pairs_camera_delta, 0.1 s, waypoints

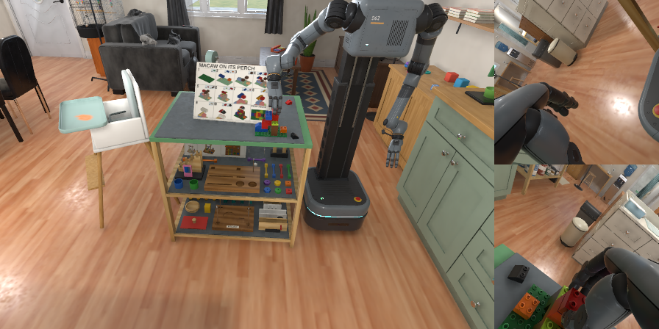R 143 -266 1375, -1 81 59, -1 59 -81, 25, tips 17 25 123, 25 67 125, 6 67 124, -14 43 56. L 883 -19 1729, 12 90 41, 53 -41 74, 96, tips 17 13 122, 29 -106 123, 6 -107 125, -18 -107 121. Base. Camera 1520, 2 -81 -59

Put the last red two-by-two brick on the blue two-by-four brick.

R: position x=-4 y=+3 z=+1 rotation rx=+0.2 ry=+0.2 rz=+0.1 grip=-14 thumb thumb_x=+4 thumb_y=+31 thumb_z=-11 index index_x=-1 index_y=-17 index_z=-5 middle middle_x=+0 middle_y=-14 middle_z=-6 ring ring_x=+0 ring_y=+0 ring_z=+0 | L: position x=+0 y=+0 z=+0 rotation rx=-0.2 ry=+0.2 rz=+0.2 index index_x=+0 index_y=+0 index_z=+0 middle middle_x=+0 middle_y=+0 middle_z=+0 | base forward=+0 left=+0 turn_left=+0.0
